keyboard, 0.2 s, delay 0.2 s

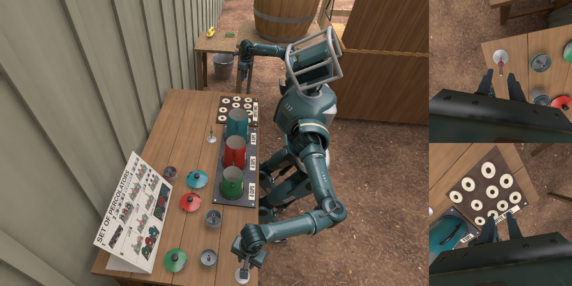R 190 883 1430, 1 100 0, 50 -1 87, 26. L 115 956 326, 0 100 -1, -86 0 52, 32. Base. Camera 1103, 0 72 69, 100 0 0

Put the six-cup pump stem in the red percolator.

L> d1 f9 x32
